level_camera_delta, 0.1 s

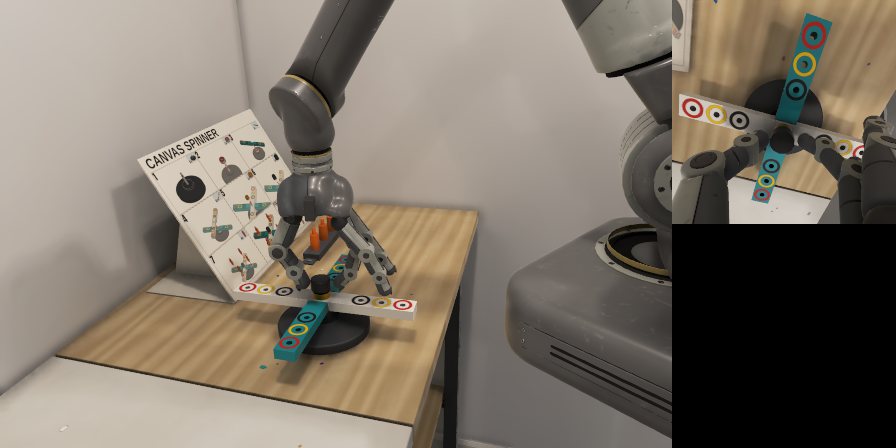R -49 411 771, 0 100 0, 100 0 -9, 36, tips 0 -31 176, 30 105 172, 0 28 178, -30 99 174. Base. Camera 508, -2 39 92, 100 6 0

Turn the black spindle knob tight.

R500499501500446500501t500501500i500514490m500501500r500519488
